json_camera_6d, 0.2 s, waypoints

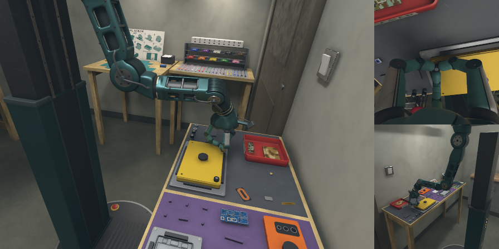R 124 85 771, -6 88 48, -79 25 -56, 11, tips 0 -14 136, 12 7 136, -12 7 136. Base. Camera 1305, 6 -88 -48
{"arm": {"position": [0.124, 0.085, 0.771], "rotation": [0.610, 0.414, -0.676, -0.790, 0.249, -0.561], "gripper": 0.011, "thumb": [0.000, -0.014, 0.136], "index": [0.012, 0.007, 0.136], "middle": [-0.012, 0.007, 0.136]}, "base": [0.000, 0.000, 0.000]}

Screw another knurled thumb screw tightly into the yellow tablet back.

{"arm": {"position": [0.123, 0.084, 0.771], "rotation": [0.232, 0.477, -0.848, -0.971, 0.061, -0.231], "gripper": 0.000, "thumb": [0.000, -0.008, 0.132], "index": [0.003, 0.000, 0.129], "middle": [-0.003, 0.001, 0.129]}, "base": [0.000, 0.000, 0.000]}
